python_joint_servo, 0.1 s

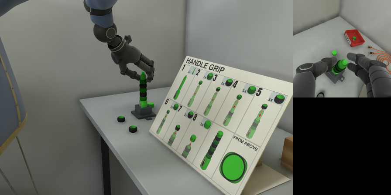R joints 120 5 -105 127 -53 -27 -121, 587 277 166, 50 49 -72, 83 -52 22, 26, tips 0 -24 176, 15 22 177, -15 26 178. Torso joints 546. Camera 521 -776 431, 7 94 -32, 100 -8 0
arm.servo_j([2.092, 0.084, -1.828, 2.221, -0.927, -0.468, -2.116])
arm.gripper.move(0.026)
arm.move_thumb(0.000, -0.024, 0.176)
arm.move_index(0.015, 0.022, 0.177)
arm.move_middle(-0.015, 0.026, 0.178)
torso.move(0.546)

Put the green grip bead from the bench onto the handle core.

arm.servo_j([2.092, 0.085, -1.827, 2.221, -0.926, -0.468, -2.117])
arm.gripper.move(0.034)
arm.move_thumb(0.000, -0.029, 0.176)
arm.move_index(0.015, 0.027, 0.178)
arm.move_middle(-0.015, 0.028, 0.178)
